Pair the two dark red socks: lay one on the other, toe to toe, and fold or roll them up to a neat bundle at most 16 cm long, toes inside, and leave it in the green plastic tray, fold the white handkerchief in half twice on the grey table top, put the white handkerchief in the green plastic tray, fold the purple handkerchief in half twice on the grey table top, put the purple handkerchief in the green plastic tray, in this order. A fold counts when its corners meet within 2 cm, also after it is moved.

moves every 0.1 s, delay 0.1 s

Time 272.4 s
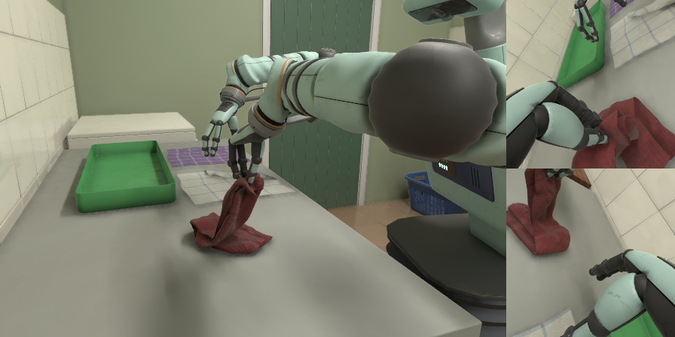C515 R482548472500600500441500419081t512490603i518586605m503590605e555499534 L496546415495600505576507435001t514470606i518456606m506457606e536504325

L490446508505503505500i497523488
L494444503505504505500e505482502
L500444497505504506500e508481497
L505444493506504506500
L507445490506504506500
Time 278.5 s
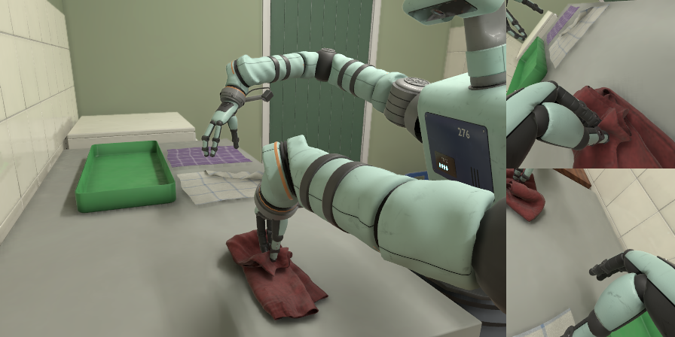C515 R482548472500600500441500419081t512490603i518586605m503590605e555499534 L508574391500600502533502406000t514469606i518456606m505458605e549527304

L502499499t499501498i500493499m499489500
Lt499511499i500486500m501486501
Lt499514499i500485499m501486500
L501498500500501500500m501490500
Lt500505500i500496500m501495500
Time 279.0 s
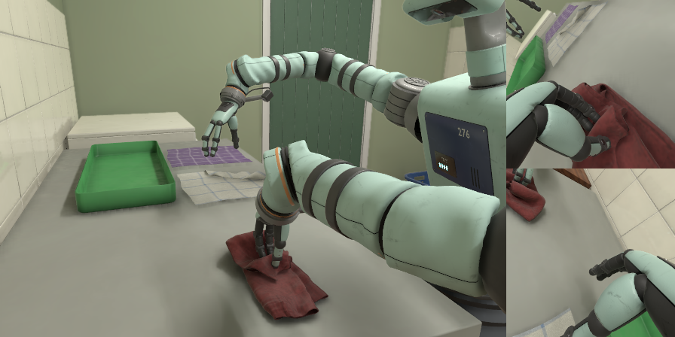C515 R482548472500600500441500419081t512490603i518586605m503590605e555499534 L508575390500600502533502406023t513479604i518442605m503443605e550527303

Lm500498500
L501496499t500502500i500499500m500497500
L501490499500499500500t500505500i500495500m500494500
R502498498t500508501i500498500m500496500 L501481497500498500500t500505500
R503499495500498500500t500514501i500492500m500490500 L502473492500495500500
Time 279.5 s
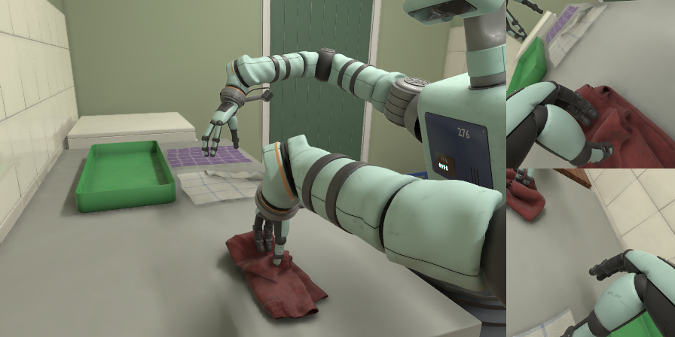C515 R482548472500600500441500419081t512490603i518586605m503590605e555499534 L508572390500600502533502406035t513484604i518436606m504436605e550526303

R505501488500495500500t500515501i500491500m500488500 L501469484500492500500
R510503475500489500500t500513500i500493499m500488500 L499473471500486500500
R514505464500484500500t500505500i500492499m500488500e481501486 L497479459499481500500
R516507457500482500500t500502500i500501500m500497500e479502484 L496484452499478500500
R517507454500481500500t501512499i500494500m500497500e476504481 L496485449500477500500
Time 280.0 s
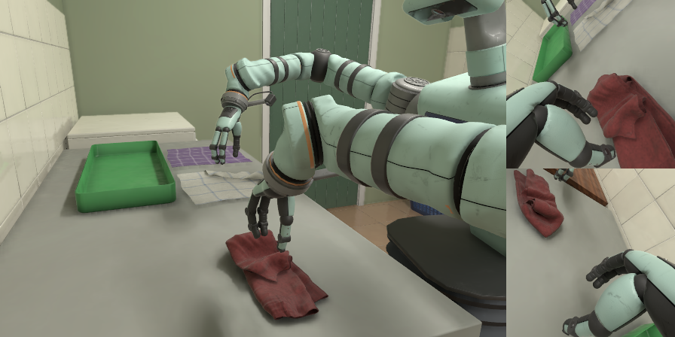C515 R487550460500600500458500409052t513508604i518573605m503572605e550499531 L507559375499600501556501417039t513487604i518434606m504434605e559516296

R517507454499480500500t500503500i500497500m500497500e475507479 L496486448500477499500
R517507455499480500500m500496500e474508476 L495485449499477499500
R517508456499480500500i500498500e474508473 L496486450499477499500
R516508457499481500500e475511472 L496486452499477500500
R515506461499483500500m500499500e478509472 L496487456499479500500
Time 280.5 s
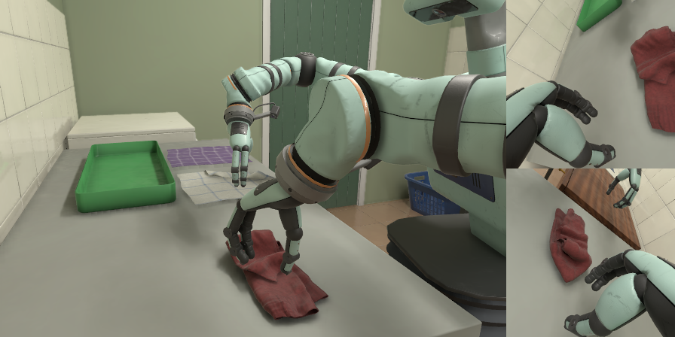C515 R496555434500600499495499400046t513511604i518569606m503569605e537502519 L504552347500600501586500449039t513487604i518434606m504434605e579507287

R513505467499486500500e481508473 L497489463499483500500
R509503476499490500500e487508481 L498491473499488500500
R506502485499493500500 L499494483499492500500
R504500494 L500496493
L501497499500499500500
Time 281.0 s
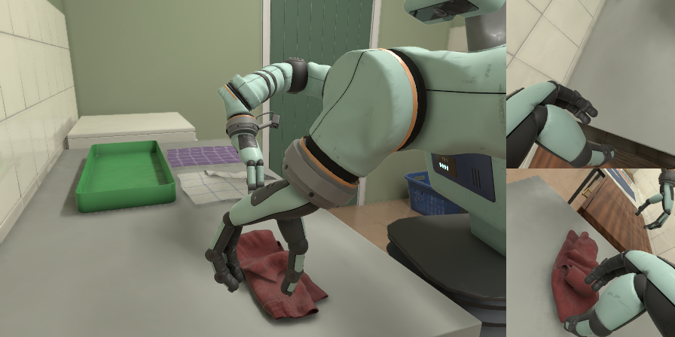C515 R501558420500600499516498401045t513511605i518569606m503568605e529505507 L502548331500600500596500472039t513487604i518434606m504434605e588502285

hold
hold
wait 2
R500499502 L501499502
hold
L501498502
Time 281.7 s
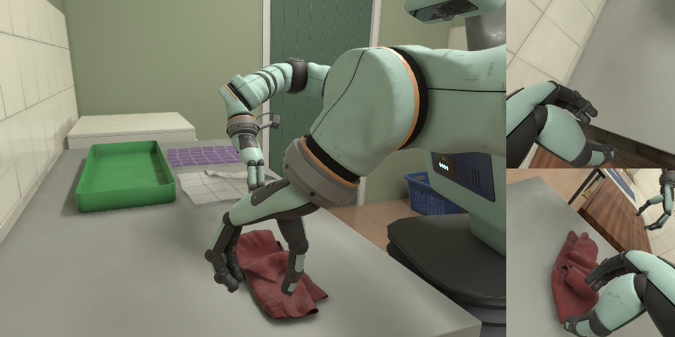C515 R501558420500600498516498401045t513511605i518569606m503568605e529506507 L502548331500600500596500472039t513487604i518434606m504434605e588502285

hold
hold
R500505498500498500500
R499513494500496500500
R497522490501494500500
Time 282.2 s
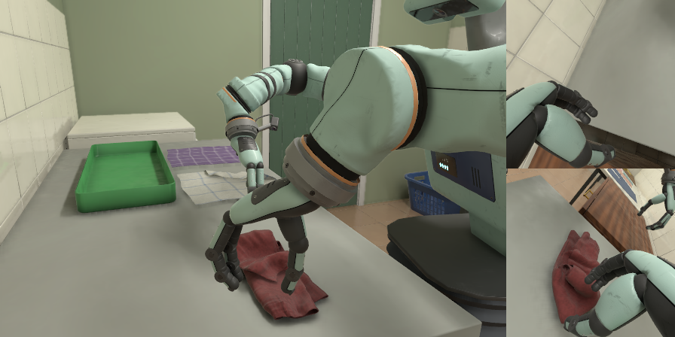C515 R500560419500600498518498402045t513511605i518569606m503568605e528506507 L502548331500600500596500472039t513487604i518434606m504434605e588502285

R496528488501493500500
R497527490500495501500
R499522494500497501500
R500518497500498500500
R501517499
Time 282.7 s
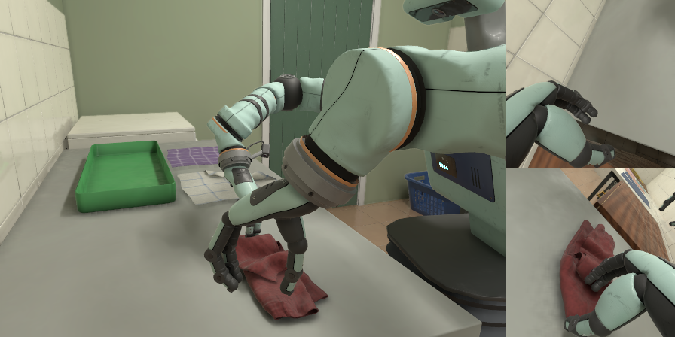C515 R498574414501600500527499404045t513511605i518569606m503568605e524516499 L502548331500600500596500472039t513487604i518434606m504434605e588502285

R501516500e498509496
R501514501
R501507501
R500506502
Rm500502501
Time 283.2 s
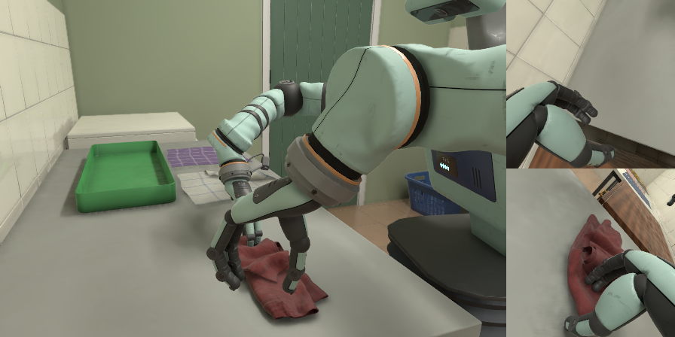C515 R498579413501600498527498404044t513511605i517567605m503567604e523520498 L503548331500600500596500472039t513487604i518434606m504434605e588503285

hold
hold
Rt500505500i500495500m500496501
hold
Rt500505500i500495500m500496501
Rt500504500i500495500m500496501
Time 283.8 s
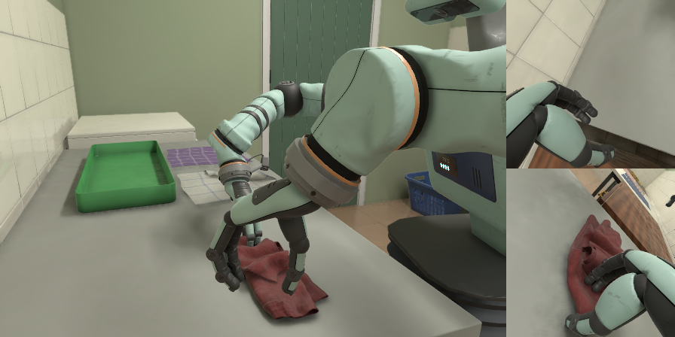C515 R498579413501600497527497404040t513514605i518566605m503565604e523520498 L503548331500600500596500472039t513487604i518434606m504434605e588503285

Rt500504500i500495500m500496501
Rt500504500i500495500
Rt500504500i500495500m500501501
Rt500504500i500495500
Rt500504500i500497500
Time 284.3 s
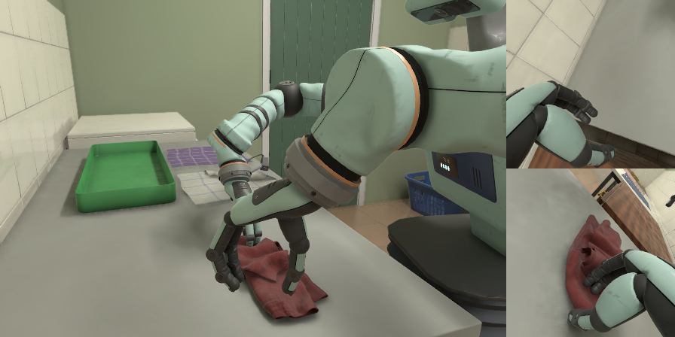C515 R498579413501600498527497404031t513519605i518563605m504562605e523520498 L503548331500600501596500472039t513487604i518434606m504434605e588503285

R500506503t500504500i500499500
Rt500504500
Rt500504500i500499500
Rt500504500i500499500
Rt500504500
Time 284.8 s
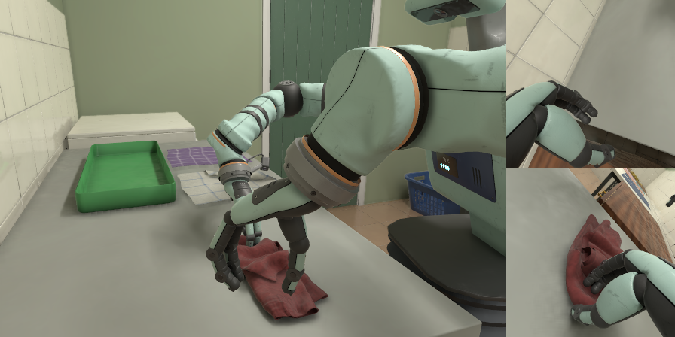C515 R498579413501600498527497404026t513525605i518564605m504563605e523520498 L503548331500600500596500472039t513487604i518434606m504434605e588503285

Rt500504500
Rt500504500i500499500
Rt500505500
hold
Rt499505500i500500501
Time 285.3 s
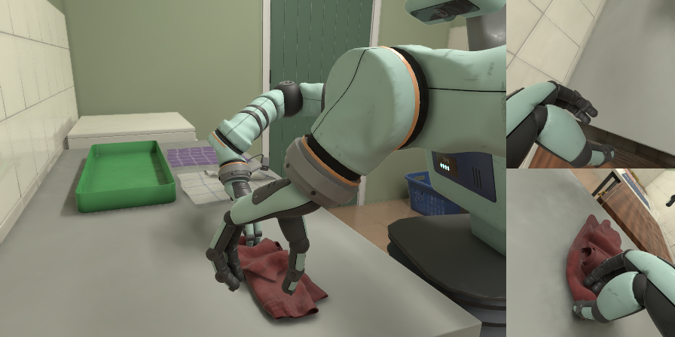C515 R498579413501600498527497404021t513530605i518564605m504563604e523520498 L503548331500600500596500472039t513487604i518434606m504434605e588503285

Rt499506500
Rt500506500
Rt500508499
Rt501508497i500495499m500499500
Rt502520492i500485497m500493499
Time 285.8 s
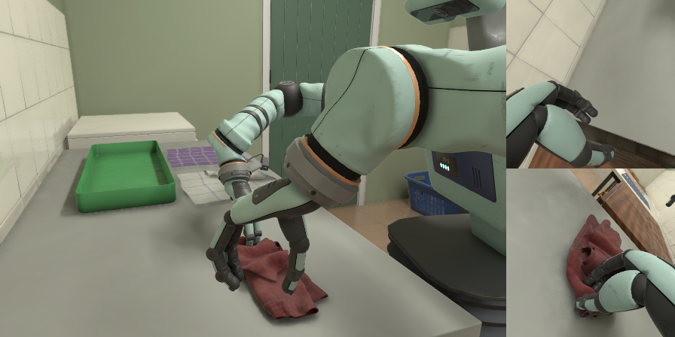C515 R498579413501600498527497404016t512536606i518564606m504564605e523520498 L503548331500600500596500472039t513487604i518434606m504434605e588503285

Rt504528486i499478494m500489498
Rt504527485i499478493m500489498
R500502503i499480494m500491498
R500496503
R501488500501499501500
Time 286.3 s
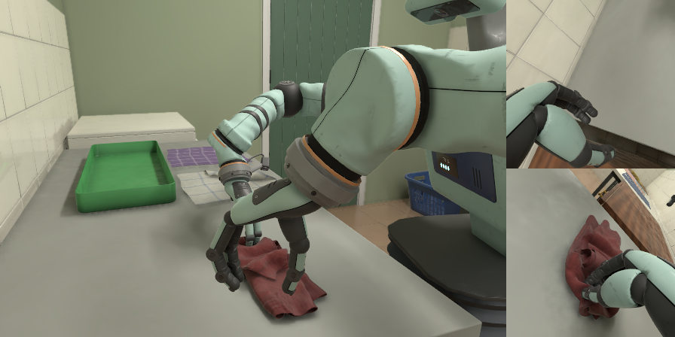C515 R498579413501600498527498404000t513548602i517559605m503558604e523520498 L503548331500600500596500472039t513487604i518434606m504434605e588503285

R503479495i500480493
R505476492500499500500t504523486i500480493
R506479492
R504486494500499500500 L501499501
R502493498
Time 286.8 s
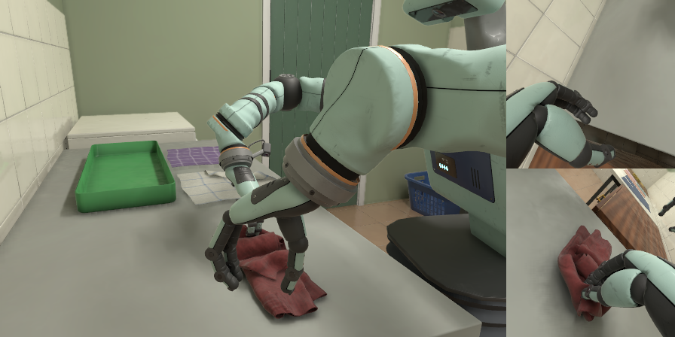C515 R500570410500600499529499404000t513548602i517559605m503557604e523515497 L502548331500600500596500472039t513487604i518434606m504434605e588503285

hold
hold
hold
R503494495
R506489489500499500500
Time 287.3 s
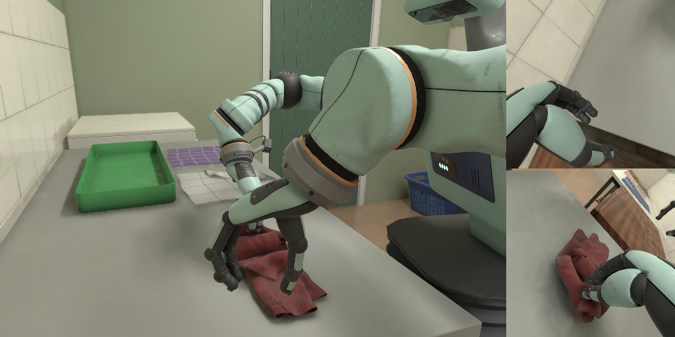C515 R500569409500600499529499404000t513548602i517559605m503558604e523514496 L502548331500600500596500472039t513487604i518434606m504434605e588503285

R509484481500498500500e497490483
R511481474500498500500e496488477
R514483469500497500500e496491473
R515487466499497500500
R516493465499497500500
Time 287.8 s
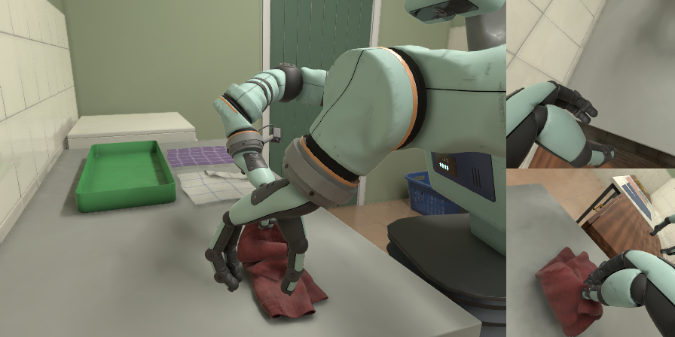C515 R505561396501600499533499406000t513548602i517559605m503558604e521509486 L502548331500600500596500472039t513487604i518434606m504434605e588502285

R516499465
R515504468500498500500
R513509471499498500500
R511513477499498501500e500508476
R509515482
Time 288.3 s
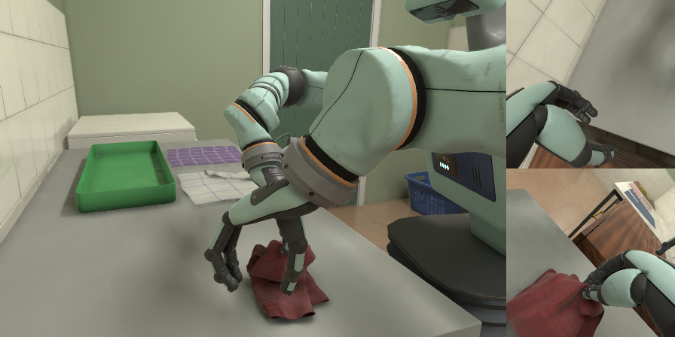C515 R513563377501600499537498407000t513548602i517559605m503558604e520510470 L502548331500600500596500472039t513487604i518434606m504434605e588502285

R508517484499499500500
R507519487
R506517489
R505513492t504522487
R503506496500499501500t502511494i500485496m500495499
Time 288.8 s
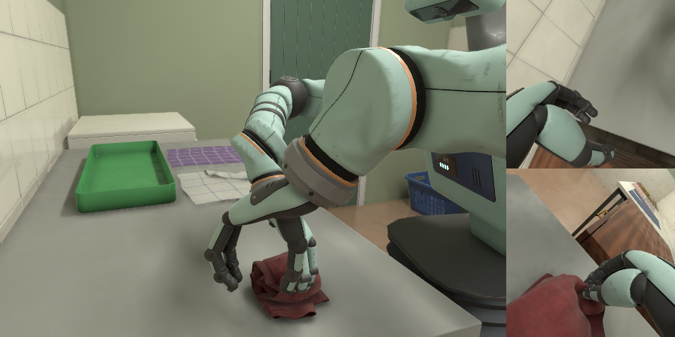C515 R516573369501600499539498408000t513548602i517559605m503558604e521516461 L502548331500600500596500472039t513487604i518434606m504434605e588502285

R502499500t500488501i500494499m500499500
Rt500477502i500501500m500503501
R501498501t500473502i500504500
Rt500475501
Rt500487500
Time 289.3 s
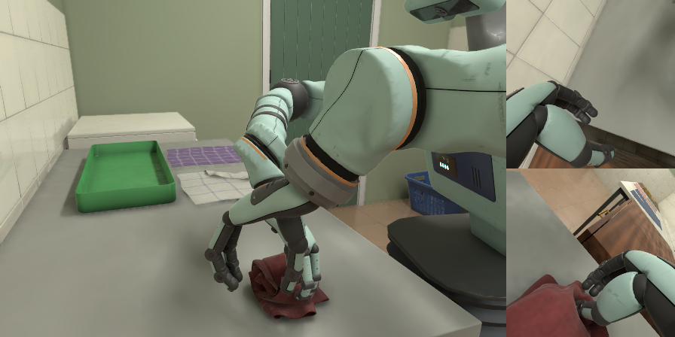C515 R516574368500600499539499408022t513526604i517559605m503560605e521517459 L502548331500600500596500472039t513487604i518434606m504434605e588502285

R501497501t500496500i501500500
R501491501t500495500i500505500m500505500
R501483502t500490500i500510500m500511500
R501473502500501500500t500485500i500515500m500515500
R501468502500503500500t500483500i500517500m500517500e502478503
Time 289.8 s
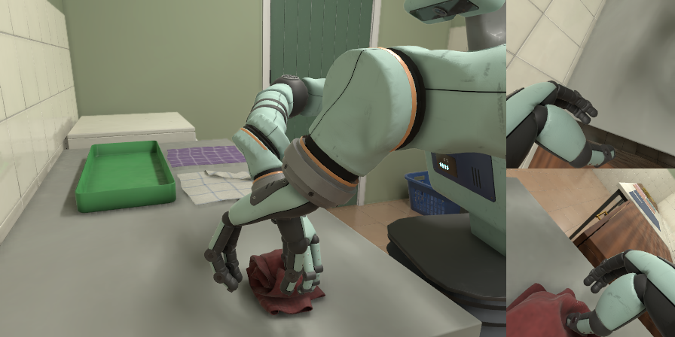C515 R516569368500600499539499408044t513511604i518568605m503568605e521515460 L502548331500600500596500472039t513487604i518434606m504434605e588502285

R500472503500510500500t500483500i500515500m500518500
R499480505500516500500t500486499i500510500m500514500
R499487507500520500500i500507499
R499493508500522500500i500504499
R499495508500523500500
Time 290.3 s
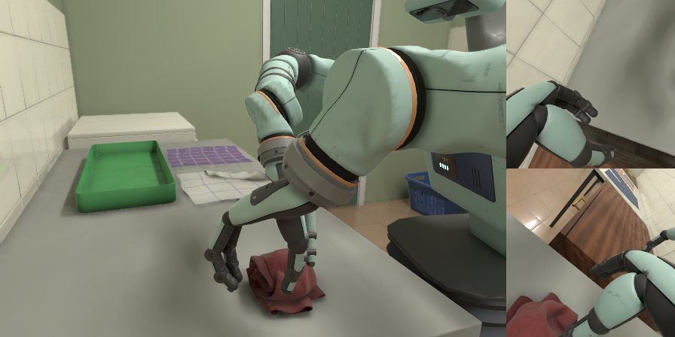C515 R516558370500600499513499401081t513490604i518587605m503589606e522501464 L502548331500600500596500472039t513487604i518434606m504434605e588502285

R499495507500523500500e513464498 Le498501500
R499495507500523500500e518461491
R499496507500523500500e523460484
R499496507500523500500
R499495508500523500500
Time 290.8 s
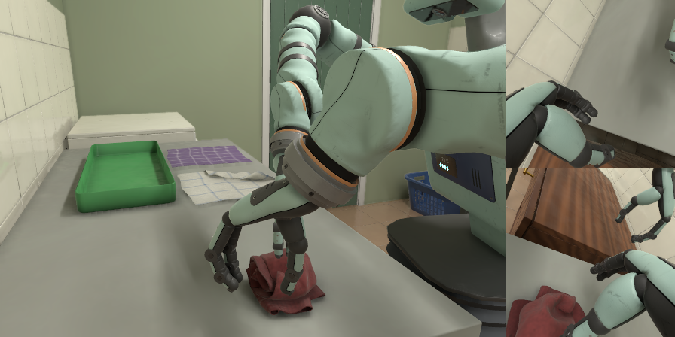C515 R514557374500600499470499405081t513490603i518589604m503589605e532480461 L502548331500600500596500472039t513487604i518434606m504434605e588503285

R500495507500521500500e533470472
R500496506500518500500e527480477
R499497505500514500500e517490484
R500498504500510500500e509496491
hold
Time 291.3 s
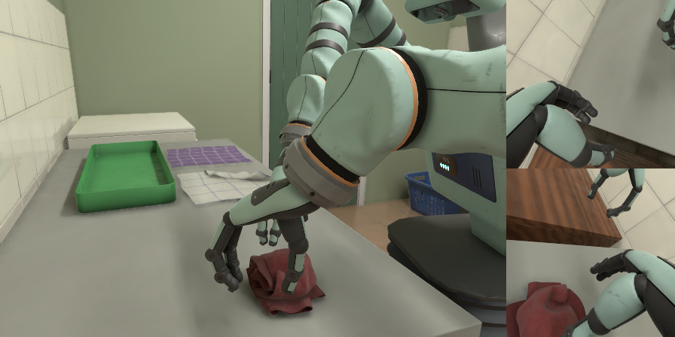C515 R513555377499600499441498420081t513490603i518589604m503589605e548464449 L502548331500600501596500472039t513487604i518434606m504434605e588503285

hold
hold
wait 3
R502499502
hold
hold
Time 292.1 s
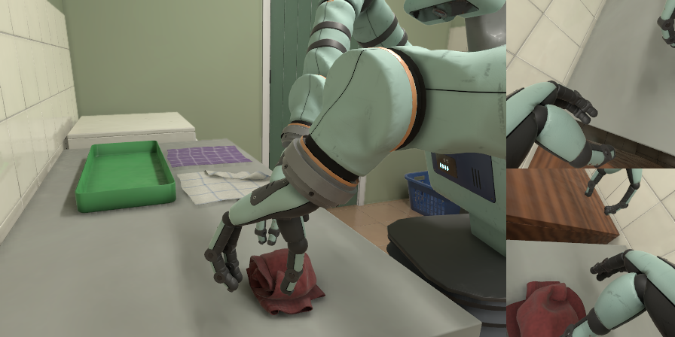C515 R513555377499600499439499421081t513490603i518589604m503589605e549463448 L502548331500600500596500472039t513487604i518434606m504434605e588503285

R501501501500504501500e502501493
R501504502500509501500e506500488
R502507502500513500500e501504490
R502510502500517500500e494509494
R501512503500521501500e491512493
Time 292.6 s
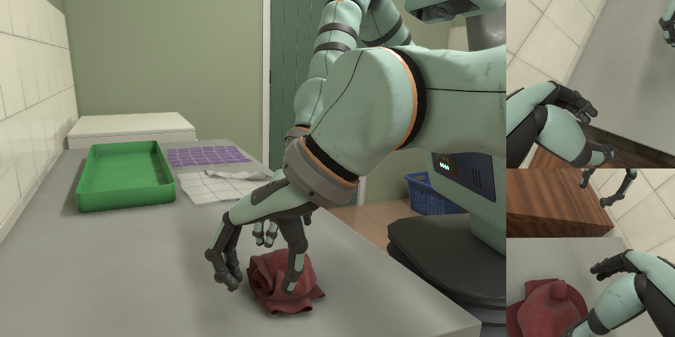C515 R513557377499600499430498429081t513490603i518589604m503589605e551463445 L502548331500600501596500472039t513487604i518434606m504434605e588502285

R501512503500523501500e491513491
R501512502499522501500e490515491
R502513502499519501500e489517492
R502516502500513500500e487519494
R501518502500508500500e486520495
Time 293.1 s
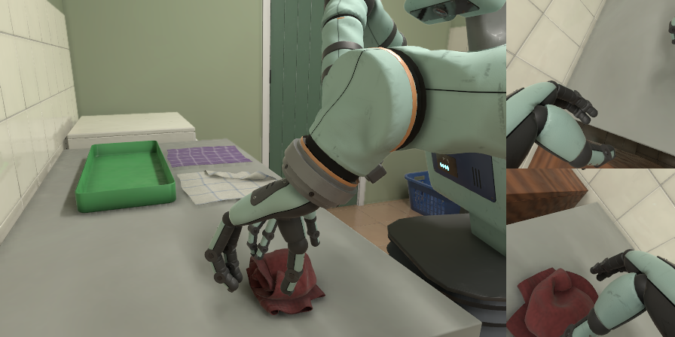C515 R513565378497600499408497462081t513490603i518589604m503589605e547470441 L502548331500600500596500472039t513487604i518434606m504434605e588503285

R501518502500504500500e488518495
R501517501500502500500e487519497
R501518501e484522500
R501518501e482525503
R501516501e483524505
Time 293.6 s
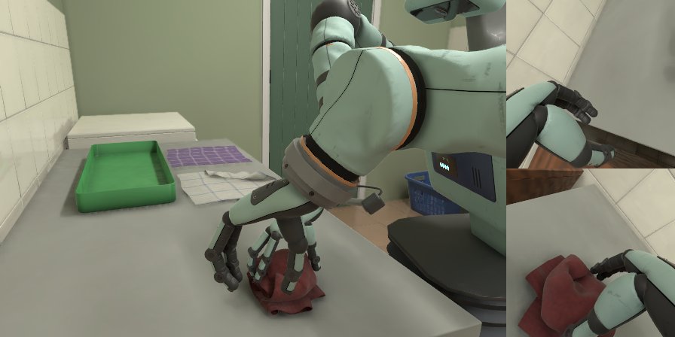C515 R513575378497600500405498470081t513490603i518589604m503590605e539480439 L502548331500600501596500472039t513487604i518434606m504434605e588502285

R501514502e485523505
R501508501
R501503501
hold
hold
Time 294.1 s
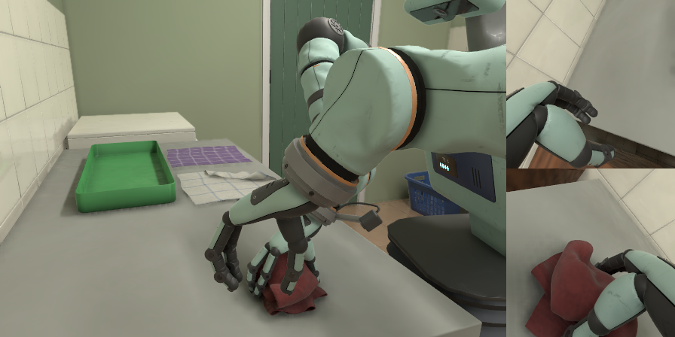C515 R513581378498600500405498470081t512489603i518589604m503590605e534487441 L502548331500600500596500472039t513487604i518434606m504434605e588503285

hold
Rt501506501i500494501m500493500
Rt501512501i500488501m500488500
Rt501514501i500488500m500488500
Rt500517501i500488500m500487500
Rt500515500i500488500m500487500
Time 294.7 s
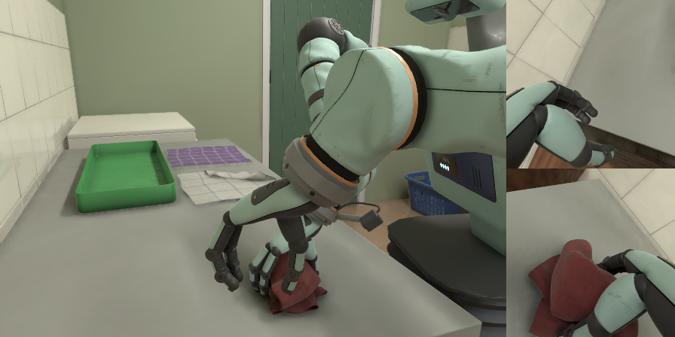C515 R514581378498600500405498470069t513497604i518577605m503581605e534488441 L502548331500600500596500472039t513487604i518434606m504434605e588503285

Rt500514500i500487500m500488500
Rt500515500i500488500m500488500
Rt500515500i500488500m500488500
Ri500495500m500489500
Rt501513500i500495500m500495500
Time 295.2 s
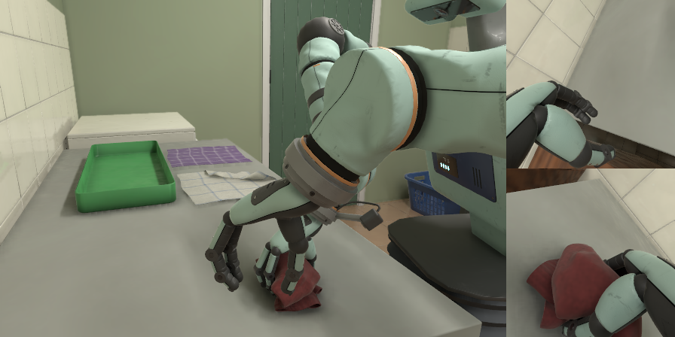C515 R514581378498600500405498470042t512507604i518561605m503563605e534487442 L502548331500600500596500472039t513487604i518434606m504434605e587503285

Rt501513500i500496500m500496500
Rt501512500
Rt501508499i500495499m500497499
Rt502520496i499487496m501492498
Rt503530491i499481493m501488496
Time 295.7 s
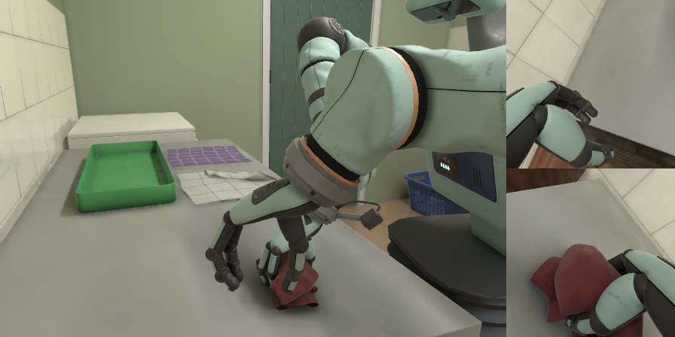C515 R514580378499600500405499470030t512514604i518555605m503557605e534487442 L502548331500600500596500472039t513487604i518434606m504434605e587503285

Rt503530490i499483493m500489496
Rt502520493i500489496m500492497
Rt502512497i500493498m500495499
Rt501507499i500495499m500497500
Rt501504500i500496500m500497501
R501497502t500501500i500497500
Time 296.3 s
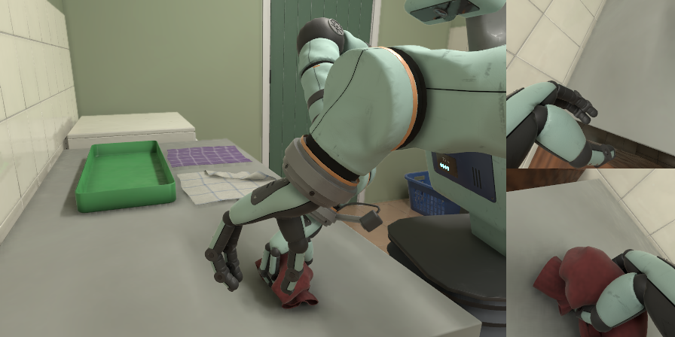C515 R513581378498600500405498470008t513528602i517547603m504550604e534488441 L502548331500600500596500472039t513487604i518434606m504434605e588503285

R501490502t500500501i500498500
R499481503t500500501
R497473506i500499501m500498500
R496469509t500501500
R493465511
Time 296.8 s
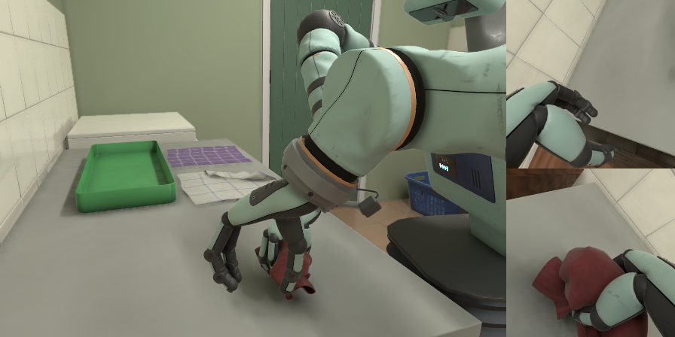C515 R512574379498600500405498470012t513523604i517547604m503549605e535483445 L502548331500600501596500472039t513487604i518434606m504434605e588503285

R493469510m500497500
R494476508
R497485505t500502500
hold
Rt500502500
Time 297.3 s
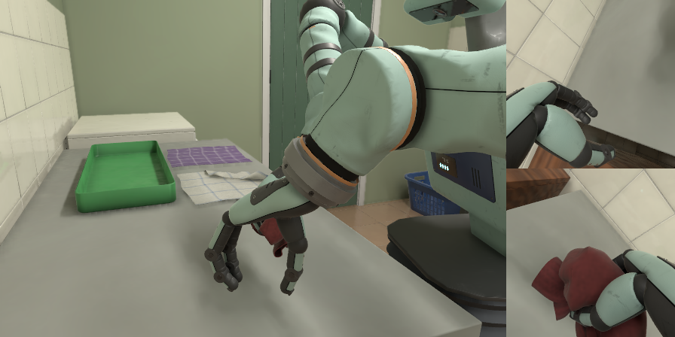C515 R509560384498600500405498469013t513522604i517547605m503548606e537475453 L502548331500600500596500472039t513487604i518434606m504434605e588503285

R500498501
hold
hold
hold
R497496507
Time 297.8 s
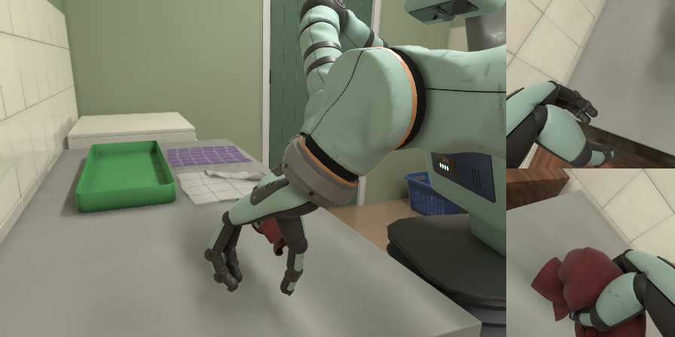C515 R509560384498600500405498470013t513522605i517547605m503548606e537475453 L502548331500600500596500472039t513487604i518434606m504434605e588503285

R491492513
R484487522500501500500
R478483529
R472480536500501500500
R467479541500502500500
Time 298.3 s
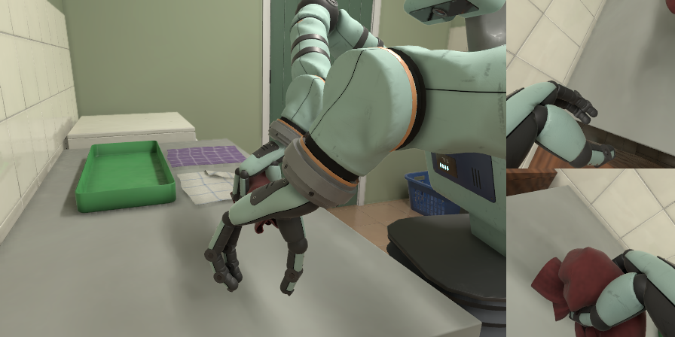C515 R500554394498600500404498470013t513522605i517547605m503548606e536473463 L502548331500600501596500472039t513487604i518434606m504434605e588503285

R464482544500502501500e499501539
R463486546500502502500
R464491546500502502500
R463496546499502502500
R462498547499501502500
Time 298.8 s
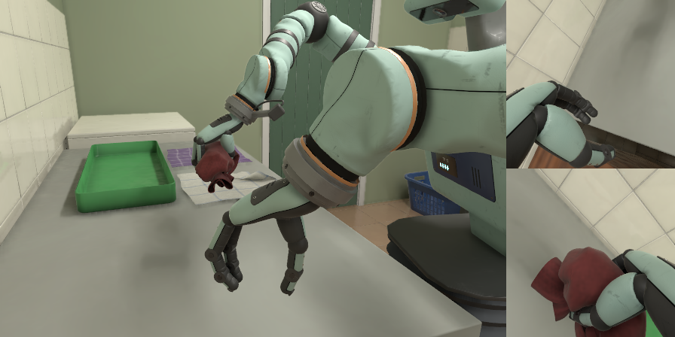C515 R480547418496600499404496474013t513522605i517547605m503548606e535474486 L502548331500600501596500472039t513487604i518434606m504434605e588502285

R463498547500501503500
R463498546500502503500
R463498546500502503500e498515517
R463498546500502503500e498516515
R463497546499502503500e497517513
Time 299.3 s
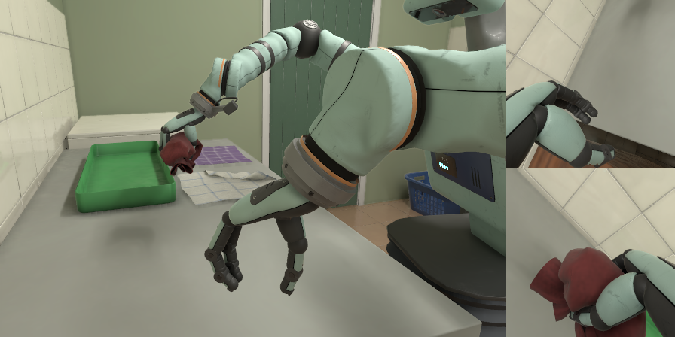C515 R458547444492600499403491476013t513522605i517547605m503548606e535483501 L502548331500600500596500472039t513487604i518434606m504434605e588502285

R463498547
R463497546500501503500
R463498546500502503500
R463498545500502503500
R465501542500501503500
